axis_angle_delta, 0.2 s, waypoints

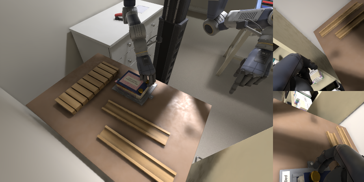R 351 145 70, 3 3 -100, 48 87 4, 29, tips 16 25 125, 24 69 125, 7 68 125, -10 40 61, -22 40 55. L 230 471 189, 0 -1 -100, -99 -11 0, 63, tips 15 7 124, 15 -99 126, 6 -44 74, -10 -40 66, -21 -39 59. Base. Camera 742 383 571, -48 -38 -79, -63 77 1

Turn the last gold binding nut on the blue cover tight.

right position: 0.0 0.0 -0.1; rotation: 0.02 0.02 1.00 23.0; gripper: 2.9; thumb: 0.0 -0.1 0.0; index: 0.0 0.0 0.0; middle: 0.0 0.0 0.0; ring: 0.0 0.0 0.2; little: 0.1 0.0 0.1
left position: 0.0 -0.1 0.1; rotation: 0.24 0.92 0.31 0.3; gripper: 6.2; thumb: -0.1 0.0 0.0; index: 0.0 0.0 0.0; middle: 0.0 0.0 0.0; ring: 0.0 -0.1 -0.1; little: 0.1 0.0 -0.1
base: 0.1 -0.1 0.0
